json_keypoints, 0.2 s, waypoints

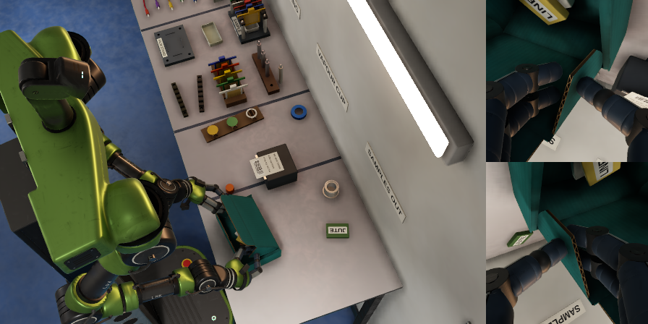R 338 -197 981, 71 44 -56, -27 89 36, 0, tips 0 -8 144, 12 6 146, -12 9 146. L 340 1 985, 67 -50 -55, 35 86 -36, 12, tips 0 17 145, 12 -13 146, -12 -13 146. Base. Camera 113 -737 2707, 18 43 -88, 89 -46 -5
{"right": {"points": [253.0, -249.0, 1048.4, 340.4, -205.5, 977.8, 335.0, -187.6, 985.0], "thumb": [0.0, -7.8, 143.5], "index": [11.5, 5.9, 146.1], "middle": [-11.5, 9.0, 146.3]}, "left": {"points": [260.2, 61.0, 1051.7, 345.8, 14.9, 979.5, 334.5, -13.0, 991.1], "thumb": [0.0, 16.7, 144.5], "index": [11.5, -12.5, 145.6], "middle": [-11.5, -12.7, 146.0]}, "base": [0.0, 0.0, 0.000]}

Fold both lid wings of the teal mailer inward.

{"right": {"points": [253.3, -248.4, 1047.5, 340.4, -204.7, 976.8, 335.0, -186.8, 984.0], "thumb": [0.0, 1.3, 140.5], "index": [11.5, -6.7, 139.4], "middle": [-11.5, -1.7, 141.6]}, "left": {"points": [212.5, 51.6, 1100.5, 296.8, 9.0, 1023.2, 288.8, -27.9, 1048.0], "thumb": [0.0, 21.8, 145.1], "index": [11.5, -19.4, 145.7], "middle": [-11.5, -19.1, 146.1]}, "base": [0.5, 0.1, 0.000]}
